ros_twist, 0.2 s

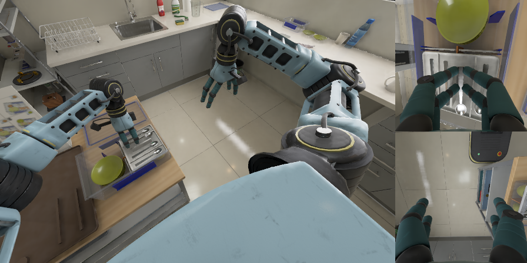R 399 -332 230, 0 0 -100, 0 100 0, 112, tips 19 -66 131, 19 66 131, -19 66 131, -19 -66 131. L 485 41 101, -28 15 -95, 96 9 -27, 5, tips 19 10 130, 19 -12 130, -19 -10 130, -19 9 130. Base. Camera 113 -41 578, 46 -31 -83, -55 -83 0

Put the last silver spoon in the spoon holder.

right_twist: {linear: {x: 0.000, y: 0.000, z: 0.000}, angular: {x: 0.00, y: 0.00, z: 0.00}}
right_gripper: {position: 0.112}
right_thumb: {thumb_x: 0.000, thumb_y: 0.000, thumb_z: 0.000}
right_index: {index_x: 0.000, index_y: 0.000, index_z: 0.000}
right_middle: {middle_x: 0.000, middle_y: 0.000, middle_z: 0.000}
right_ring: {ring_x: 0.000, ring_y: 0.000, ring_z: 0.000}
left_twist: {linear: {x: -0.001, y: 0.002, z: -0.035}, angular: {x: 0.00, y: 0.00, z: 0.00}}
left_gripper: {position: 0.000}
left_thumb: {thumb_x: 0.000, thumb_y: 0.000, thumb_z: 0.000}
left_index: {index_x: 0.000, index_y: 0.000, index_z: 0.000}
left_middle: {middle_x: 0.000, middle_y: 0.000, middle_z: 0.000}
left_ring: {ring_x: 0.000, ring_y: 0.000, ring_z: 0.000}
cmd_vel: {linear: {x: 0.000, y: 0.000}, angular: {z: 0.00}}
